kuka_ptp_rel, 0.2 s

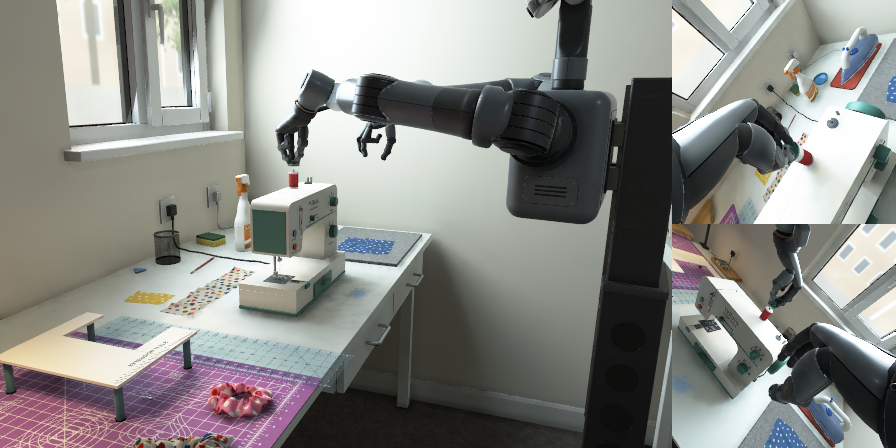R joints 69 98 -65 123 88 -39 20, 588 -250 378, 16 8 -98, 86 48 18, 39, tips 17 19 124, 26 74 125, 6 75 125, -13 40 67. L joints 97 22 -80 56 75 -61 43, 748 -62 371, 0 2 -100, -96 28 0, 5, tips 17 -36 123, 25 -58 125, 6 -56 125, -14 -42 56. Torso joints 697. Base. Camera -89 1225 549, 47 -85 -23, -88 -48 1

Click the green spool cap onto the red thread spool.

R: GRIP(38.7)
L: PTP_REL {A1 -0.11, A2 0.18, A3 -0.02, A4 0.34, A5 -0.12, A6 0.03, A7 0.18}
L: GRIP(0.0)
